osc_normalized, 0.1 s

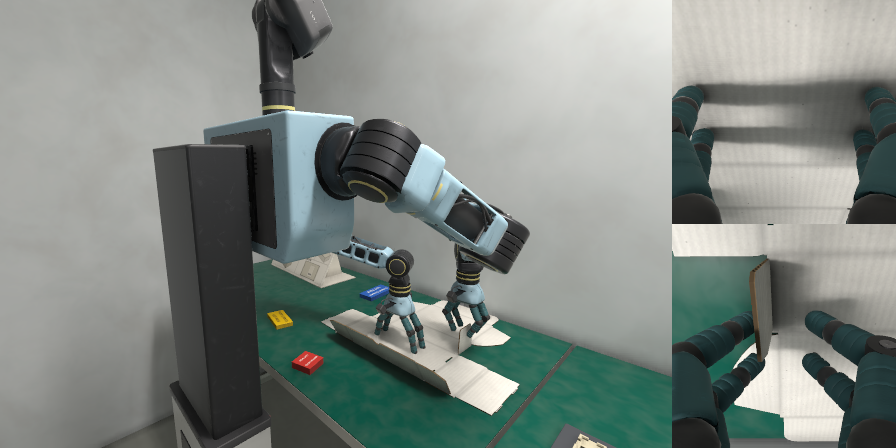R 533 -133 876, 0 0 -100, -2 100 0, 30, tips 19 -24 131, 19 23 131, -19 23 131, -19 -23 130. L 416 1 834, 1 0 -100, -1 100 0, 112, tips 19 66 131, 19 -66 131, -19 -66 131, -19 66 131. Base. Camera -298 -567 1337, 64 75 -19, 76 -65 -2

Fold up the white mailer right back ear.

[0.013, -0.013, 0.009, 0.000, 0.000, 0.000, 0.81, 0.000, -0.063, 0.042, 0.000, 0.122, 0.061, 0.000, 0.128, 0.061, 0.000, -0.121, 0.060, 0.000, -0.002, 0.000, 0.000, 0.000, 0.000, -0.79, 0.000, 0.000, 0.000, 0.000, 0.000, 0.000, 0.000, 0.000, 0.000, 0.000, 0.000, 0.000, 0.000, 0.000, 0.000]
